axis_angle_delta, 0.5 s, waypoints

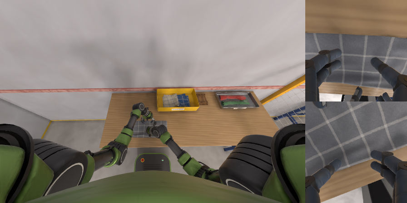R 336 2 55, 8 -6 -100, -32 -95 3, 52, tips 0 -35 146, 12 34 147, -12 34 147. L 447 46 54, -13 3 -99, -5 -100 -3, 53, tips 0 36 145, 12 -34 147, -12 -35 147. Base. Head 0 58. Camera 101 0 978, 53 0 -85, 0 -100 0

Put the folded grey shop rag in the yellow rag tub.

right position: 0.9 2.1 -2.7; rotation: -0.04 -0.10 0.99 2.8; gripper: 5.3; thumb: 0.0 0.0 0.0; index: 0.0 0.0 0.0; middle: 0.0 0.0 0.0
left position: -0.1 -2.0 -2.7; rotation: 0.06 1.00 -0.08 0.8; gripper: 5.3; thumb: 0.0 0.0 0.0; index: 0.0 0.1 0.0; middle: 0.0 0.0 0.0
base: 0.0 0.0 0.0
